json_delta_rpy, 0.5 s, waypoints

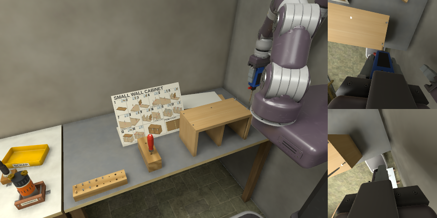R 380 -276 1122, -1 1 -100, -20 -98 0, 0. L 416 -85 1183, 0 0 -100, 1 -100 0, 46. Base. Camera -296 682 1659, 77 -29 -57, -36 -93 -2

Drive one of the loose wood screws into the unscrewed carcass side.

{"right": {"position": {"x": -0.2, "y": 0.2, "z": 0.1}}, "left": {"position": {"x": 1.1, "y": -0.9, "z": -25.9}, "rotation": {"roll": -0.1, "pitch": -0.1, "yaw": 0.0}, "grip": 0.38}, "base": {"forward": -0.1, "left": -0.2, "turn_left": 0.0}}
